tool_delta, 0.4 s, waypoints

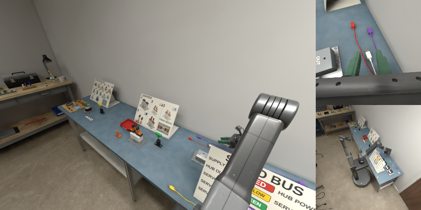R 453 640 607, -49 60 63, 78 -2 63, 31. Base. Camera 755, 0 50 87, 100 0 0

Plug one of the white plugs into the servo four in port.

R489497561500512502500 B500500500
